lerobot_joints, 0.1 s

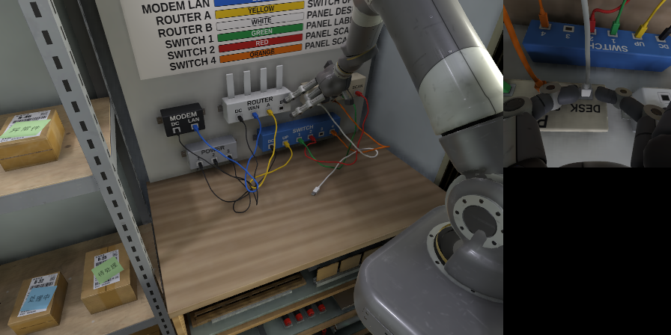R joints 12 46 -29 88 -100 -38 26, 743 -340 227, 57 -8 -82, 16 99 2, 20, tips 0 -23 157, 30 125 156, 0 21 160, -30 125 157. Torso joints 883. Base. Camera 2 438 711, 68 -44 -59, -56 -82 -4
{"j1.pos": 11.6, "j2.pos": 45.9, "j3.pos": -28.7, "j4.pos": 88.2, "j5.pos": -99.8, "j6.pos": -37.9, "j7.pos": 26.4, "grip.pos": 13, "thumb_x.pos": 0.0, "thumb_y.pos": -22.5, "thumb_z.pos": 156.6, "index_x.pos": 30.3, "index_y.pos": 125.1, "index_z.pos": 156.4, "middle_x.pos": 0.0, "middle_y.pos": 21.1, "middle_z.pos": 160.2, "ring_x.pos": -30.3, "ring_y.pos": 124.5, "ring_z.pos": 157.1, "t1.pos": 883.2, "forward.pos": 0.0, "left.pos": 0.0, "turn_left.pos": 0.0}

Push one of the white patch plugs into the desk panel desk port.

{"j1.pos": 11.4, "j2.pos": 46.0, "j3.pos": -29.1, "j4.pos": 88.1, "j5.pos": -100.1, "j6.pos": -37.9, "j7.pos": 27.6, "grip.pos": 17, "thumb_x.pos": 0.0, "thumb_y.pos": -27.5, "thumb_z.pos": 159.6, "index_x.pos": 30.3, "index_y.pos": 125.0, "index_z.pos": 156.5, "middle_x.pos": 0.0, "middle_y.pos": 22.1, "middle_z.pos": 160.5, "ring_x.pos": -30.3, "ring_y.pos": 124.8, "ring_z.pos": 156.9, "t1.pos": 883.2, "forward.pos": 0.2, "left.pos": 0.0, "turn_left.pos": 0.0}
